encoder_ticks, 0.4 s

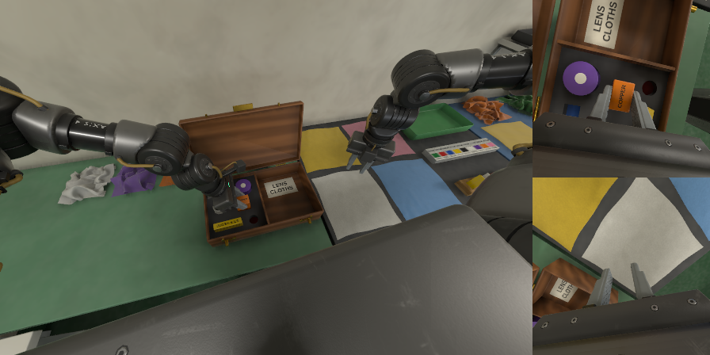R joints 122 64 -129 132 -74 4 15, 374 -409 146, 0 0 -100, -67 -75 0, 32. L joints 98 11 -116 119 -40 -10 -80, 394 -22 92, -2 -43 -90, -100 4 0, 31. Torso joints 727. Base. Camera 118 -22 611, 54 -17 -83, -29 -96 0
3437,2779,579,3546,1207,2092,2218,32,3160,2176,733,3405,1591,1938,1134,31,727,0,0,2048

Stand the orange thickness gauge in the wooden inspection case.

3437,2778,579,3546,1207,2092,2219,32,3153,2170,728,3400,1589,1932,1132,0,727,0,0,2048
